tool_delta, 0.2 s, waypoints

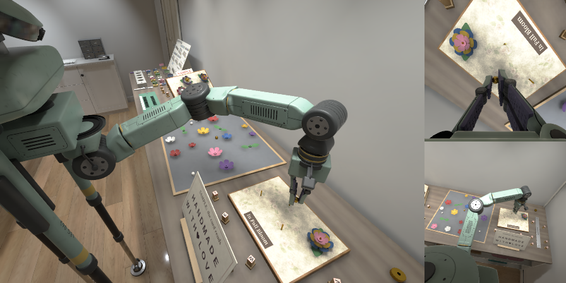R 222 454 356, -1 100 0, -92 -1 40, 11. Base. Camera 1406, -2 58 81, 100 4 0

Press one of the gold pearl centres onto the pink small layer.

R538460501501500500489 B500500500
